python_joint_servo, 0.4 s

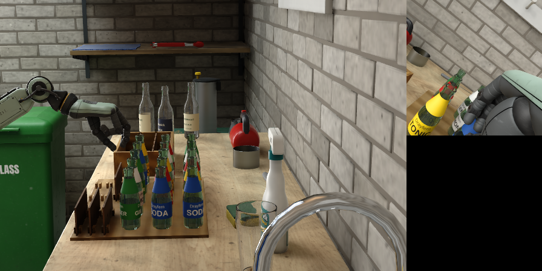R joints 56 -10 130 -15 -61 15, 324 -419 1053, 13 -38 -92, 30 -87 40, 12, tips 19 41 149, 31 72 150, 8 72 150, -13 48 79. Torso joints 770. Base. Camera -1303 -1178 1466, 93 29 -22, 29 -96 -1
arm.servo_j([0.970, -0.171, 2.267, -0.267, -1.073, 0.268])
arm.gripper.move(0.012)
arm.move_thumb(0.019, 0.041, 0.149)
arm.move_index(0.031, 0.072, 0.150)
arm.move_middle(0.008, 0.072, 0.150)
arm.move_ring(-0.013, 0.048, 0.079)
torso.move(0.770)
base.move(0.000, 0.000, 0.000)

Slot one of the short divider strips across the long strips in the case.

arm.servo_j([1.020, -0.247, 2.178, -0.262, -0.880, 0.274])
arm.move_thumb(0.019, 0.041, 0.148)
arm.move_ring(-0.013, 0.048, 0.080)
